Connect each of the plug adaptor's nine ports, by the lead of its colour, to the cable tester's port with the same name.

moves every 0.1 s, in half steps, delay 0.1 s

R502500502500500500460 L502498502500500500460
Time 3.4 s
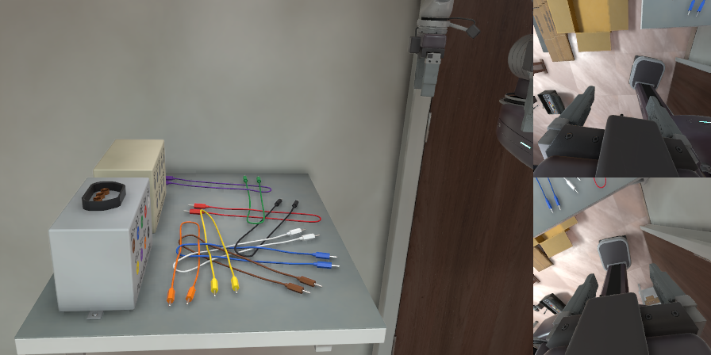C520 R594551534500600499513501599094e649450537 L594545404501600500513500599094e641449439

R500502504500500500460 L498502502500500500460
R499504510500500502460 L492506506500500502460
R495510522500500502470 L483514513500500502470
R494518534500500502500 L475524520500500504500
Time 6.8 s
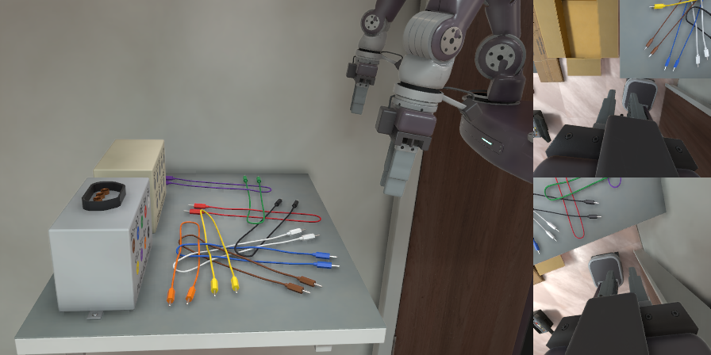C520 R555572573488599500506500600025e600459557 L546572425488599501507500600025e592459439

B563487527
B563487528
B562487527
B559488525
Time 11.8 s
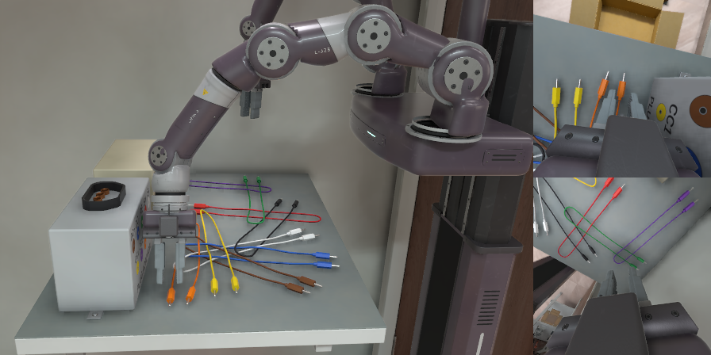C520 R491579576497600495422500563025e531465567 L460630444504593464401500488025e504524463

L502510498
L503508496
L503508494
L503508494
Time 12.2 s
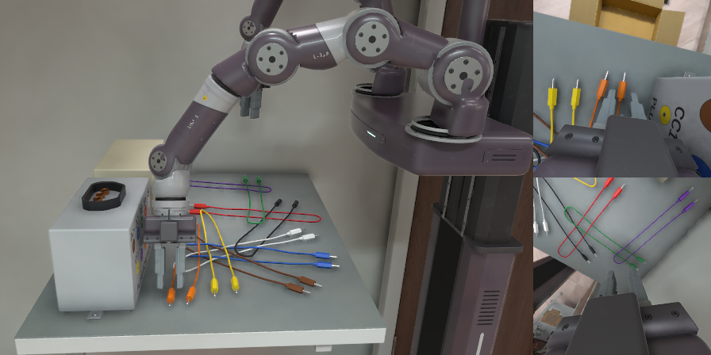C520 R491579576497600495422500563025e531465567 L460632443504593464401500488025e504526463

L503508494
L503508496
L502510498
L502510498
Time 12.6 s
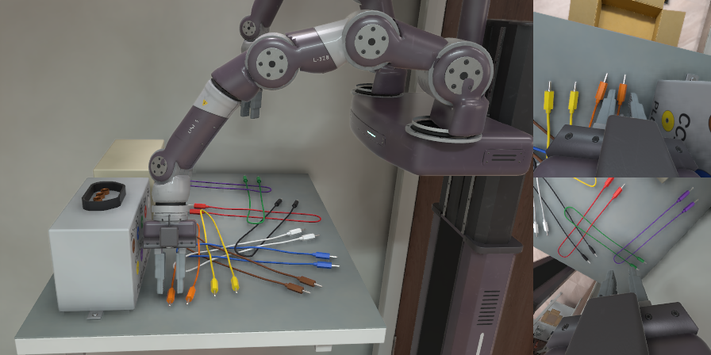C520 R491579576497600495422500563025e531465567 L460635442504593464401500489025e504528462

L502498498
hold
hold
hold
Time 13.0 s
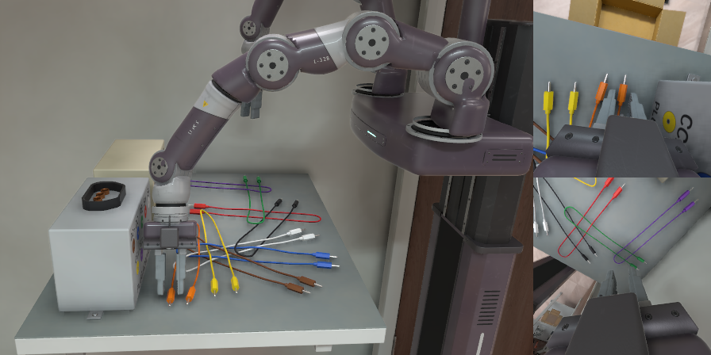C520 R491579576497600495422500563025e531465567 L460635442504593464401500489025e504528462

hold
hold
L502500500500500500475
hold
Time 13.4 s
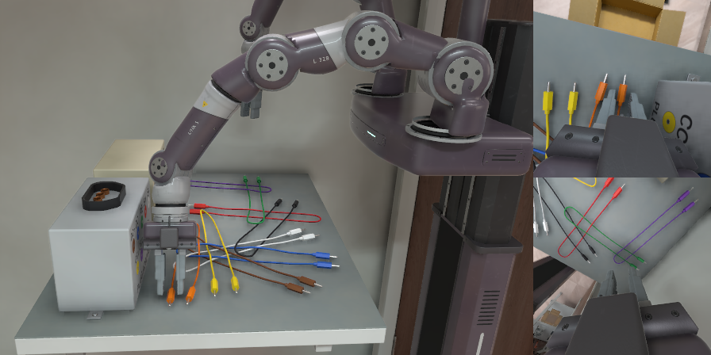C520 R491579576497600495422500563025e531465567 L461635442504593464401500488020e504528462

hold
hold
hold
hold
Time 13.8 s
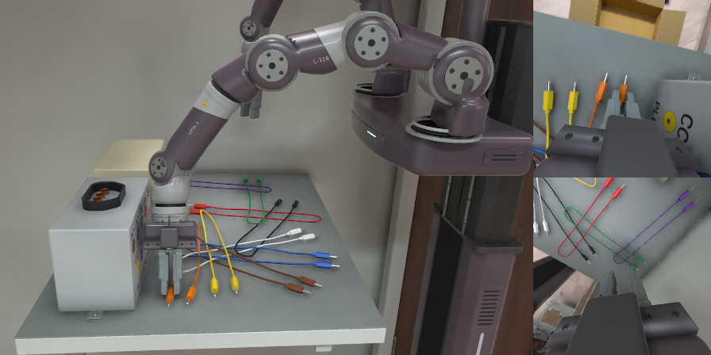C520 R491579576497600495422500563025e531465567 L460635442504593464401500489012e504528462

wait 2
L502490500
L504476503
L505456507502500500500
L506440513504502501500
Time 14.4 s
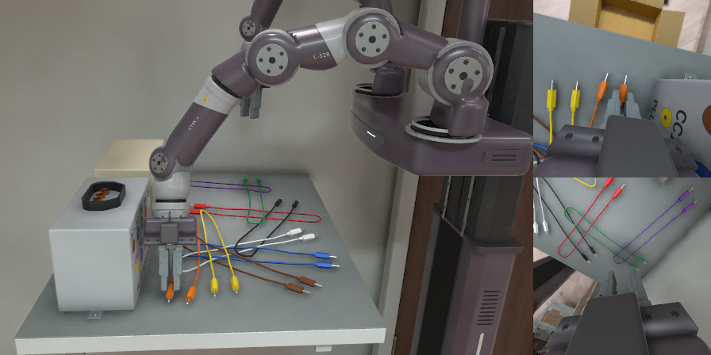C520 R491579576497600496422500563025e531465567 L461632443504593464401500489012e504526463

L508426522506510499500
L509418530510522500500
L508426534512542498500
L506442534513560496500
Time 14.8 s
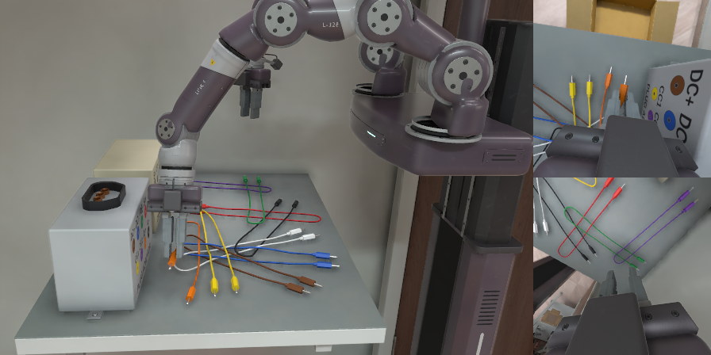C520 R491579576497600495422500563025e531465567 L462614449497596471400499506012e509506464

L505460531511568496500
L503472529509570495500
L502480527507570497500
L502486525504568499500
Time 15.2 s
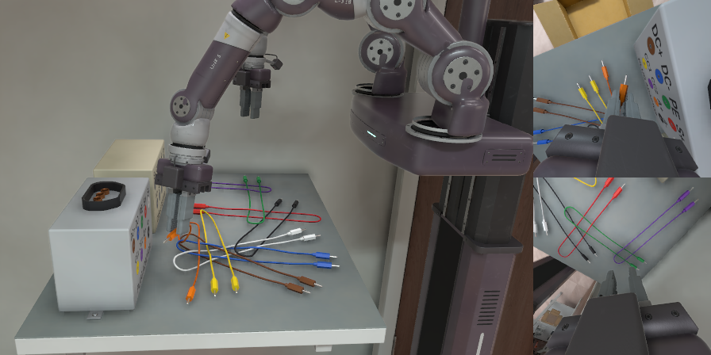C520 R491579576497600495422500563025e531465567 L462608456488597481416500555012e513496464

L502492525502568498500
L500496524500570500500
L498502524498570502500
L496508526497568506500
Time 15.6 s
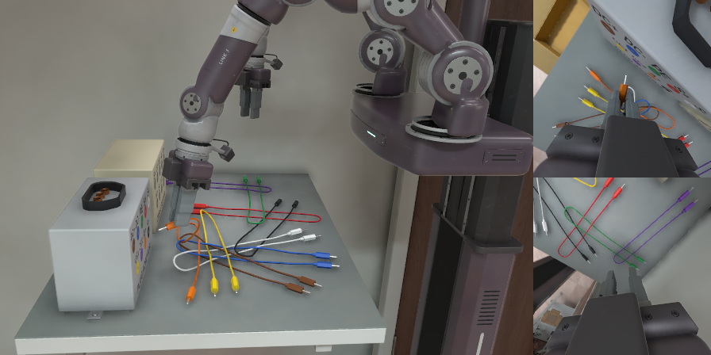C520 R491579576497600495422500563025e531465567 L461607461480597490455500589012e514494465

L489520529496562511500
L481532529497552516500
L472540522497532516500
L469542513500510514500
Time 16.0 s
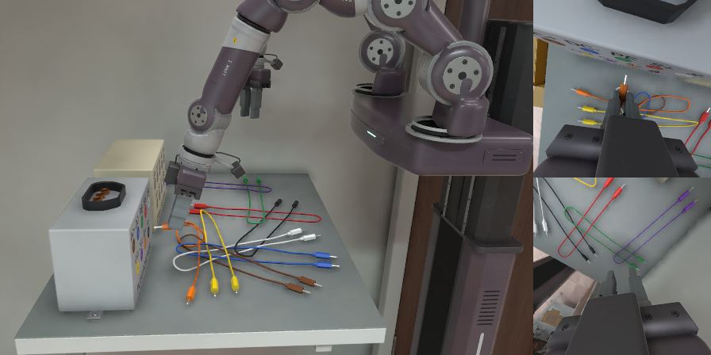C520 R491579576497600495422500563025e531465567 L457614467469595497490500599012e512499466

L475532506500500510500
L484520501
L492508499500500502500
hold
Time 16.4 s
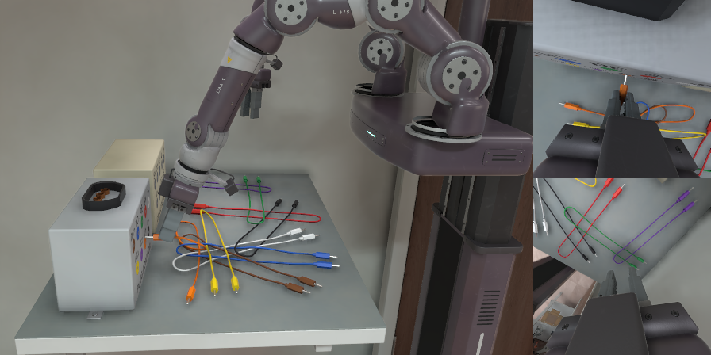C520 R491579576497600495422500563025e531465567 L454619468465594497490500600012e512506467

hold
hold
hold
hold
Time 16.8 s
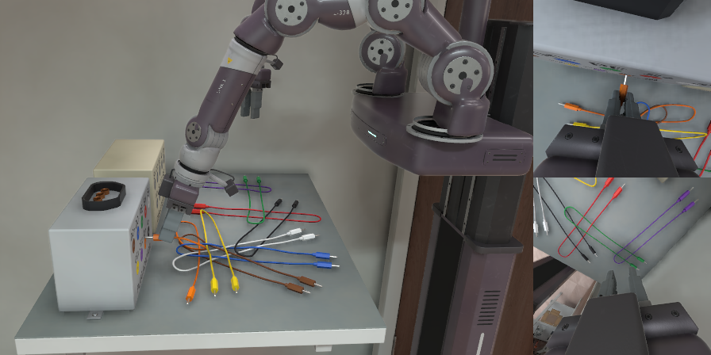C520 R491579576497600495422500563025e531465567 L454619468465594497491500600012e511506467

L504500499
L512504498500500500500
L516506499500500498500
L510504500
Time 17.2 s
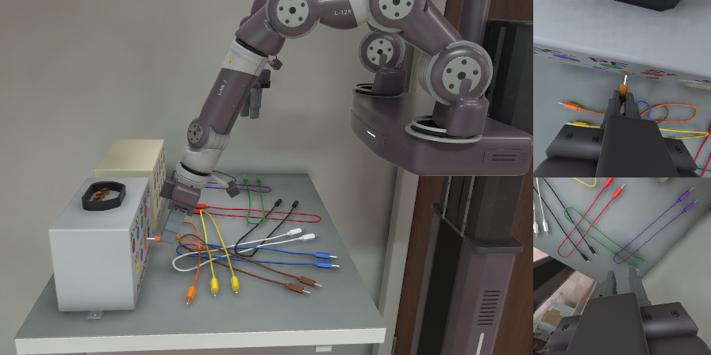C520 R491579576497600495422500563025e531465567 L455620468465594497491500600012e512506467

L506502499
hold
hold
L500506500500500502500
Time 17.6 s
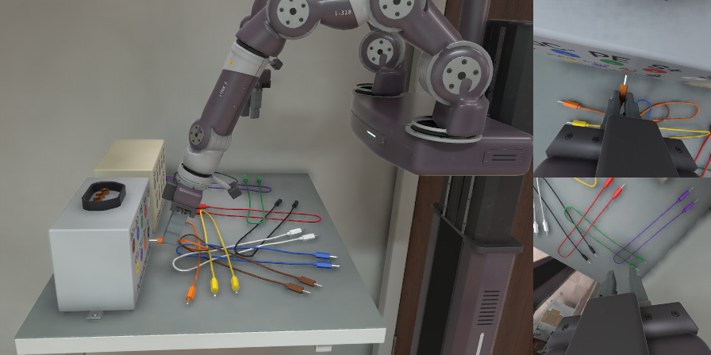C520 R491579576497600495422500563025e531465567 L455621468465594497491500600012e512507467

L500510502499500504500
L498506500
L498500500
L496500499
